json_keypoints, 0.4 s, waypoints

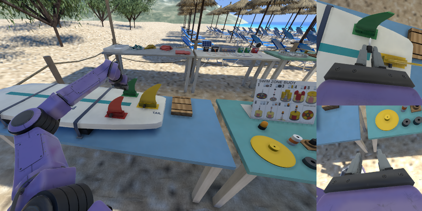R 401 -324 295, 58 27 -77, 42 -91 0, 45. L 595 571 242, 58 26 -77, 41 -91 0, 18. Base. Head 30 36. Camera 125 44 588, 69 41 -59, 51 -86 0
{"right": {"points": [331.8, -356.9, 387.5, 387.4, -294.6, 295.3, 415.2, -353.8, 295.3]}, "left": {"points": [525.2, 539.8, 334.5, 602.6, 553.8, 241.8, 586.8, 588.6, 241.8]}, "base": [0.0, 0.0, 0.000], "head": [0.531, 0.635]}

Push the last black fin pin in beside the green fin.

{"right": {"points": [332.1, -356.9, 387.4, 387.6, -294.6, 295.2, 415.4, -353.8, 295.1]}, "left": {"points": [544.5, 599.1, 263.1, 619.7, 618.6, 171.1, 612.2, 637.3, 171.2]}}
